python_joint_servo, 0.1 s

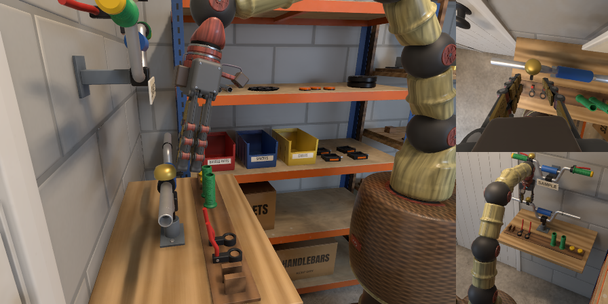R joints -18 22 11 74 7 59 -5, 709 258 255, 20 17 -96, 36 -93 -9, 50. Torso joints 155. Base. Camera 639 767 435, -2 -95 -32, -100 2 0
arm.servo_j([-0.323, 0.392, 0.189, 1.286, 0.117, 1.022, -0.088])
arm.gripper.move(0.050)
torso.move(0.155)
base.move(0.000, 0.000, 0.000)

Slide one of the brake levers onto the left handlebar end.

arm.servo_j([-0.201, 0.365, 0.237, 1.352, 0.429, 1.059, -0.581])
arm.gripper.move(0.051)
